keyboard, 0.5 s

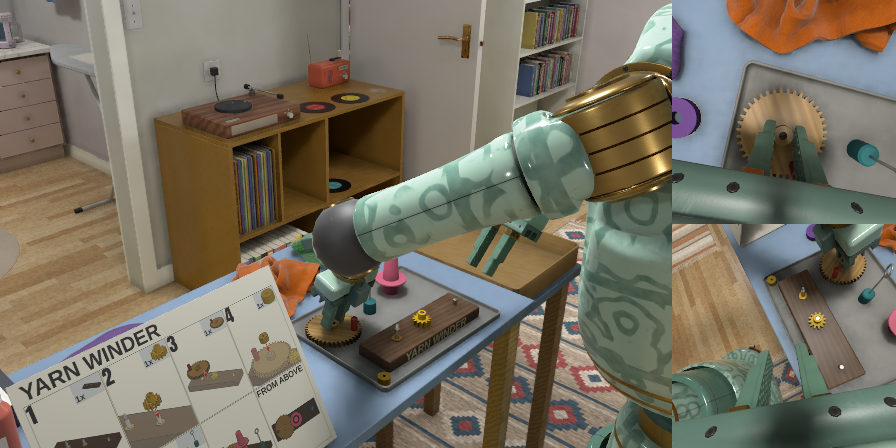R 238 553 1001, -50 82 -29, -51 0 86, 27. L -12 681 1034, -23 95 23, 71 1 71, 20. Camera 712, 0 43 90, 100 1 0

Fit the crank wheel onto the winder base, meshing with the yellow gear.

L> d1 r17 w1 e15 x20
